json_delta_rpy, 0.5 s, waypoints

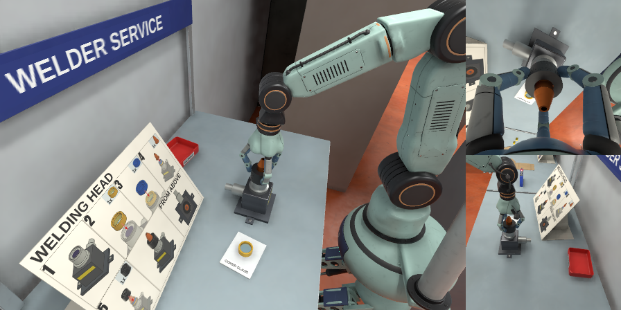R 346 63 146, 0 -1 -100, -100 9 0, 51, tips 0 -33 146, 30 17 147, -29 17 146. Base. Camera 281 631 667, 20 -75 -64, -95 -30 6

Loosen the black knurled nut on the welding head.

{"arm": {"position": {"x": 0.0, "y": 0.6, "z": 2.7}, "rotation": {"roll": 0.4, "pitch": -0.1, "yaw": 3.8}, "grip": 0.26, "thumb": {"thumb_x": 0.0, "thumb_y": 9.1, "thumb_z": -2.1}, "index": {"index_x": -14.2, "index_y": -6.8, "index_z": -4.1}, "middle": {"middle_x": 12.7, "middle_y": -7.1, "middle_z": -4.0}}, "base": {"forward": 0.2, "left": -0.2, "turn_left": 0.0}}
